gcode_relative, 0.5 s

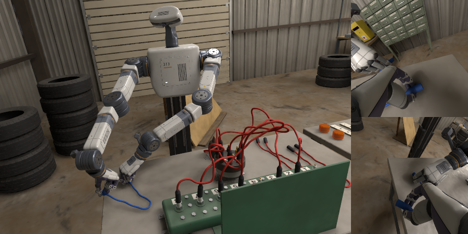R 596 -385 53, 4 -29 -96, -79 58 -21, 13, tips 16 31 125, 23 60 125, 7 59 125, -10 43 56, -22 42 51. L 484 -299 16, -16 -14 -98, -46 89 -5, 13, tips 15 -31 124, 24 -59 125, 7 -59 125, -10 -41 58, -21 -40 52. Base. Camera 1418 -108 674, -93 6 -37, 10 99 -9

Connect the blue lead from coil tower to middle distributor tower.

T1 G91 G1 X0.1 Y0.0 Z18.4 A0.9 B-0.9 C0.1 S0.5
T1 M100 (thumb) 0.8 6.4 -2.5
T1 M100 (index) 0.1 -1.8 -0.6
T1 M100 (middle) -0.3 -1.3 -1.2
T2 G91 G1 X-0.7 Y0.2 Z24.5 A-0.3 B-1.9 C-0.8 S0.0
T2 M100 (thumb) 0.2 -5.6 -2.0
T2 M100 (index) -0.6 2.6 -0.3
T2 M100 (middle) -0.5 2.6 -1.0
T2 M100 (ring) -0.9 -0.7 -0.4
T2 M100 (little) -0.5 -1.2 -1.2
